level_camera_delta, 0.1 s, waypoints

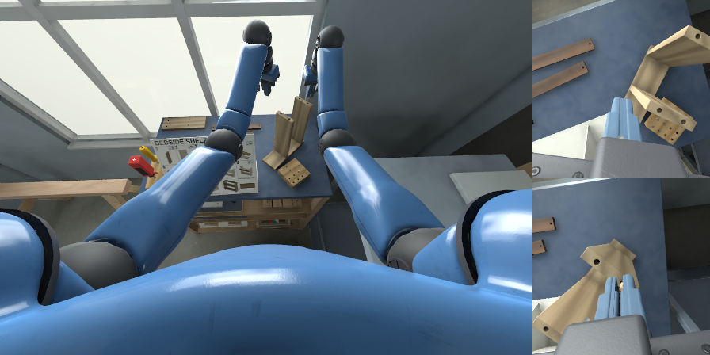R 185 495 668, -2 97 26, 99 0 10, 6. L 5 463 636, 13 95 29, 89 1 -45, 0. Base. Head -2 62. Camera 1677, 0 88 47, 100 0 0

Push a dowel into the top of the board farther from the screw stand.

R500512498501500500494 L500500500500500500501 B500500500 E502499
